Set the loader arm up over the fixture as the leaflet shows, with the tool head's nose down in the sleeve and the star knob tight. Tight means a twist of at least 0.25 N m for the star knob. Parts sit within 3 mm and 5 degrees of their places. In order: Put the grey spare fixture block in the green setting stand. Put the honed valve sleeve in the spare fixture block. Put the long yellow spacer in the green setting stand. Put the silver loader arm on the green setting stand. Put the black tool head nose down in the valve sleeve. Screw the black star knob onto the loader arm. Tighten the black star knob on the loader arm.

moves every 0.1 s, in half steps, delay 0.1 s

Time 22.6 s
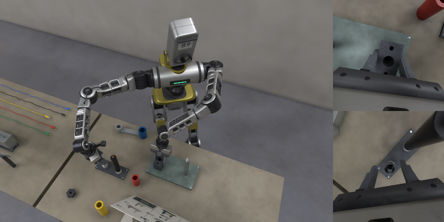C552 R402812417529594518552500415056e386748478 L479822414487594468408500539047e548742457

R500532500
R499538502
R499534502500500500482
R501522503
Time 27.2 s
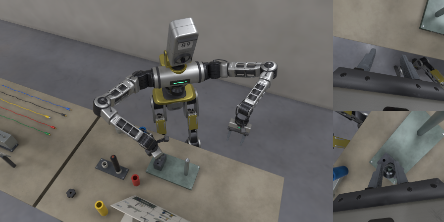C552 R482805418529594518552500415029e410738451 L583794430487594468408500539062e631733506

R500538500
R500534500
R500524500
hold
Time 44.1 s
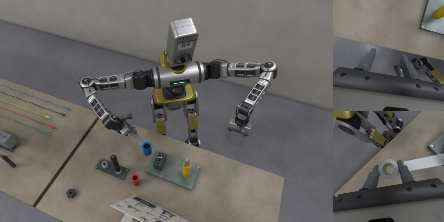C552 R445804458548583529548503412045e379755503 L583794429487594468408500539062e631733506

R571458442496570496500e501504494 Le498492499
R569460443496570496500
R566460443493570496500
R563462444495570497500
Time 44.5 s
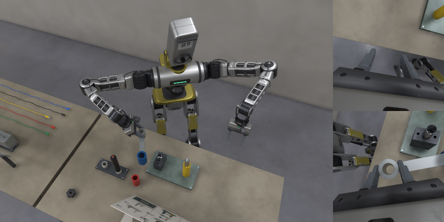C552 R460796447556583499496502400045e379754499 L583794429487594468408500539062e631732506

R561462445494568499500
R558464446494568499500
R557464448494566499500
R556464450496566498500
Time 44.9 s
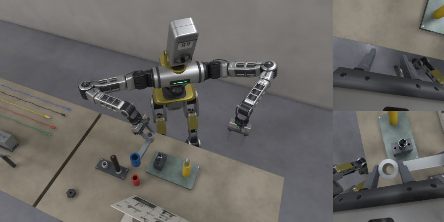C552 R472789435547583471446501416045e383748485 L583794429487594468408500539062e631732506

R556464450496568498500e555446398
R557464448496570500500e577434391
R560462447496570500500e599430391
R562462448496570500500e616430401
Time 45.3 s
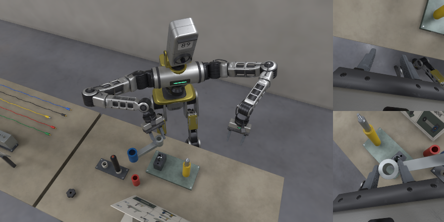C552 R485782424525583450411501455045e399735461 L583794429487594468408500539062e631733506

R562464446496568500500e631440416
R567466446496568503500e642446430
R571466446498566504500e647454448
R573466447498562504500e645466465
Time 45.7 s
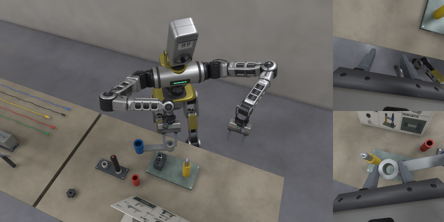C552 R501774410493583444401500513045e430724446 L583794429487594468408500539062e631733506

R574472450497552501500e636482478
R573480451497542501500e624494488
R557498461499526502500e592506494
R537514474e554512495
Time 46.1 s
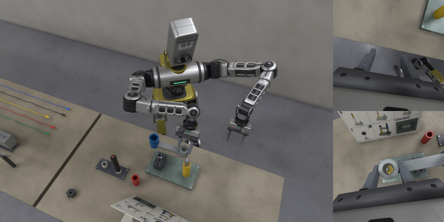C552 R515771401478582447408501539045e455722442 L583794429487594468408500539062e631733506

R516514486e523508498
hold
hold
R499496502502500505500
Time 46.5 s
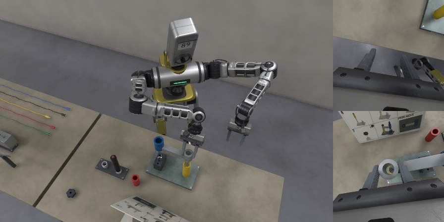C552 R517773399479582447408501539045e458723442 L583794429487594468408500539062e631733506

hold
hold
R496502503500498504500
R496508503
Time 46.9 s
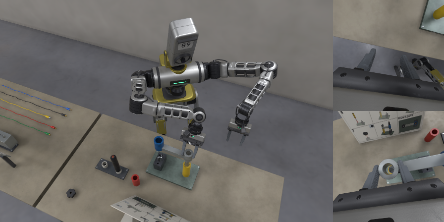C552 R517774399478582447408500539045e458724442 L583794429487594468408500539062e631733506

R496516503502500505500
R496522503
R499524502
R499522502
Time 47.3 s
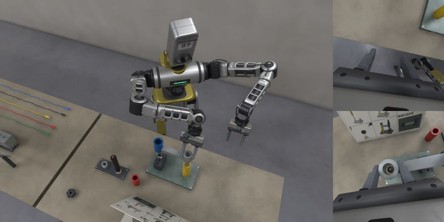C552 R516779399477582447408499539045e458726441 L583794429487594468408500539062e631733506

R499522502
R499524502
R499538502
R499546502
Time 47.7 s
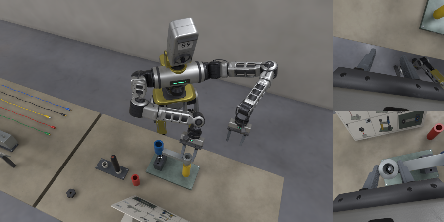C552 R516786399477582447408499539045e458729440 L583794429487594468408500539062e631733506

R499540502
R500524504
R498510504
hold
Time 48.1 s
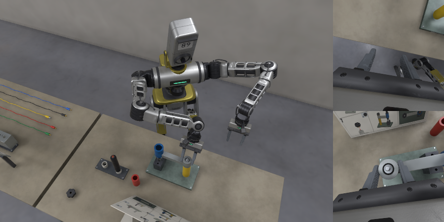C552 R516792399477582447408499539045e459732439 L583794429487594468408500539062e631733506

hold
R499502502500500500515
hold
hold
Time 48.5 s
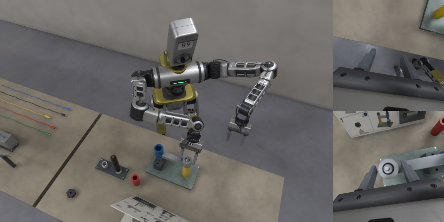C552 R516792399478582447408500539060e458732439 L583794430487594468408500539062e631733506

hold
R501484503
R501456507
R489438508502500501500
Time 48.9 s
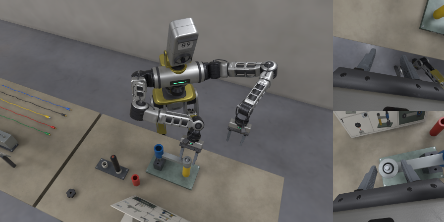C552 R516788400477582447408499539060e458730439 L583794429487594468408500539062e631733506

R465438507503500499500
R439450506504502497500
R418464504505502498500
R404476504507502499500
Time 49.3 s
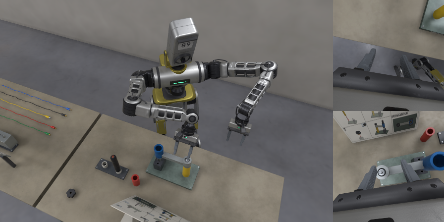C552 R504777401478583449408499539060e445725441 L583794429487594468408500539062e631733506

R400482504508504497500e404492522
R398488503508504497500e406498527
R400494504508504497500e406506532
R398498503509504496500
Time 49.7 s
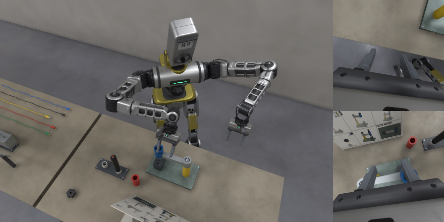C552 R482774402479587455409499541060e424725447 L583794430487594468408500539062e631733506

R398498503509504496500
R398502503508504497500
R400504504508504497500
R400506504508504497500
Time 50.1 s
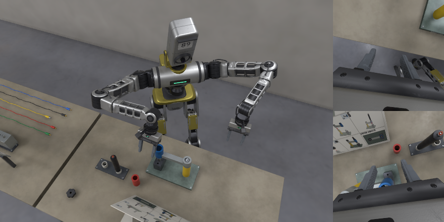C552 R460775403481590461410500544060e406730457 L583794429487594468408500539062e631733506

R398508503508504497500
R399512501508504497500
R401516502508504497500e451526554
R401522502508504497500e459524551
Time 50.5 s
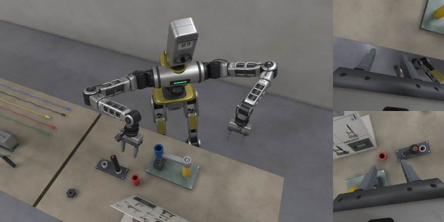C552 R435778404483593467411500546060e393737469 L583794430487594468408500539062e631733506

R404526504506502496500
R420534503504502497500
R446540500
R471532499
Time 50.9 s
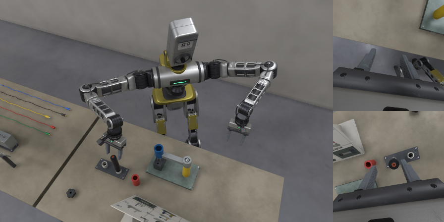C552 R420785404484594470412500547060e386743478 L583794429487594468408500539062e631733506

R489516499
R497504501
hold
hold
R500516500
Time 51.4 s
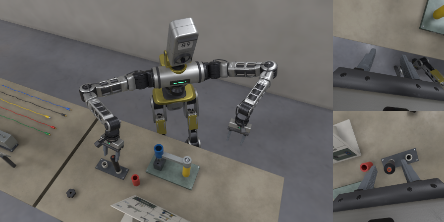C552 R419787404484594470412500547060e386744479 L583794429487594468408500539062e631733506

R502532501
R502540501
R500540500
R500538500
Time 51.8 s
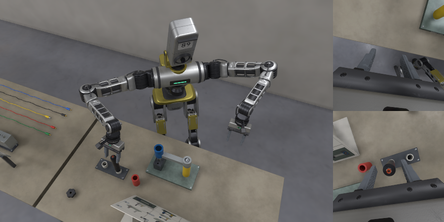C552 R419793404484594470412500547060e386746479 L583794429487594468408500539062e631733506

R500534500500500500480
R500522500
R500510500
hold
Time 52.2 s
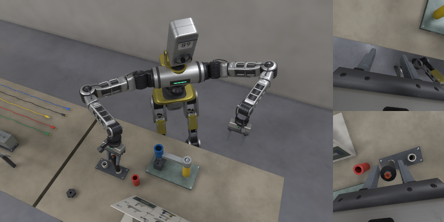C552 R419799404484594470412500547040e386747479 L583794429487594468408500539062e631733506

hold
R500500500500500500460
hold
hold
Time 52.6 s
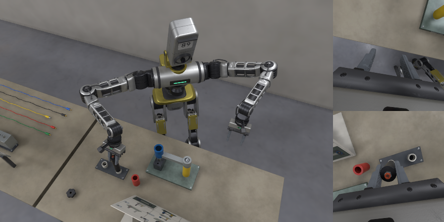C552 R419800404484594470412500547031e386747479 L583794429487594468408500539062e631733506

hold
R500494500
R500470500
R503438499
R513420502
R525416504e512468484
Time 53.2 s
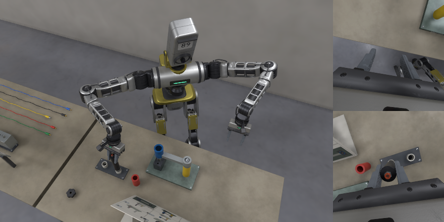C552 R419791404484594470412500547031e386745478 L583794429487594468408500539062e631733506

R543414508
R559412511
R570416512
R572418511
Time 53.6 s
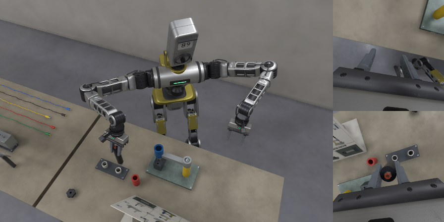C552 R430773406484594470412500547031e391736472 L583794429487594468408500539062e631733506

R577422511
R581424513
R584428515
R587434514e560434474
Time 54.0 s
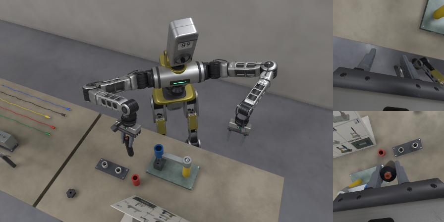C552 R447756409484594470412499547031e401725463 L583794429487594468408500539062e631733506

R591442514e566426484
R593448515e571424493
R595462516e570440490
R588480517e566462484
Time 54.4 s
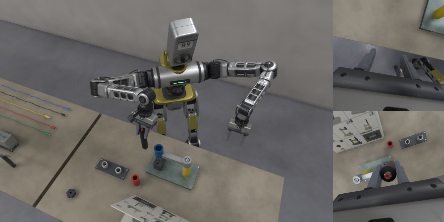C552 R467744412483594470412499547031e417710460 L583794429487594468408500539062e631733506

R564508511e544486484
R535526506e521500488
R514522503
hold
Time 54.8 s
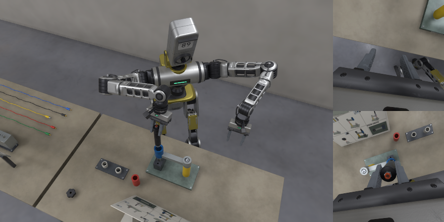C552 R479747414483594470412500547031e423709458 L583794429487594468408500539062e631733506

hold
hold
R497506501
R496514503
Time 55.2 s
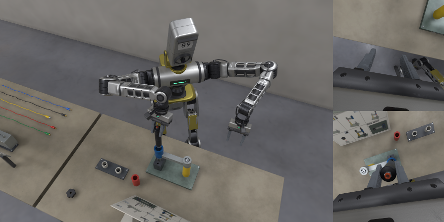C552 R479747414484594470412500547031e423709458 L583794429487594468408500539062e631733506

R498524504
R499530502
R500530500
R500526500
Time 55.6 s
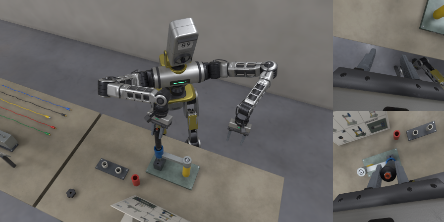C552 R479754415484594470412500547031e421711457 L583794429487594468408500539062e631733506

R502530501
R502538501
R500560500
R500576500
